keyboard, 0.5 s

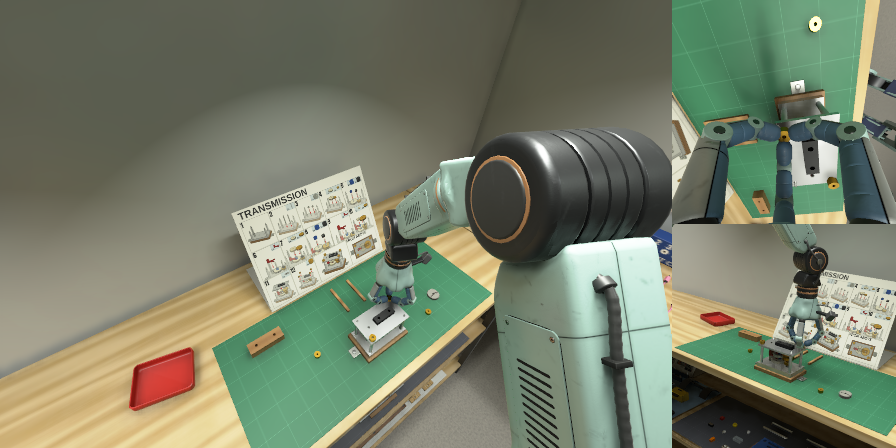R 137 634 432, 0 100 0, -8 0 -100, 11, tips 0 -13 133, 12 7 132, -12 7 133. Base. Camera 725, 0 66 75, 100 0 0

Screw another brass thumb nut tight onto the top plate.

> e19 x11 thumb 0 1 -2 index -3 -2 -3 middle 4 -2 -4
